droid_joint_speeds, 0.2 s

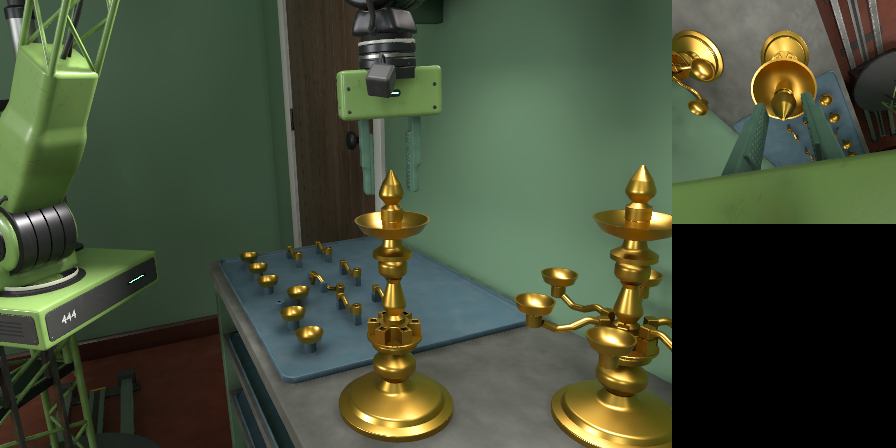R joints 15 29 93 0 57 55, 830 -198 1048, 1 0 -100, -94 -34 -1, 40. Torso joints 538. Base. Camera 937 -797 1170, -27 93 -25, 96 27 -5

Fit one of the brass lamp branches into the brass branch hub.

[-0.06, -0.10, -0.04, -0.05, 0.13, -0.28, 0.72, -0.001, 0.000, 0.000, 0.00]
